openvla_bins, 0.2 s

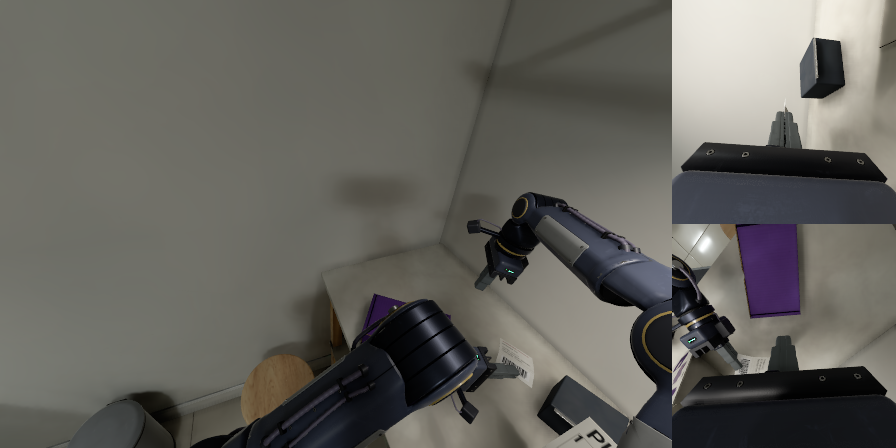R 362 150 633, -16 78 61, 35 -53 77, 0. L 395 335 575, 99 10 9, -14 81 56, 0. Base. Camera 761, 0 -82 -57

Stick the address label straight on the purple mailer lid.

128 128 128 128 128 128 0 103 119 143 128 116 120 0 128 128 128
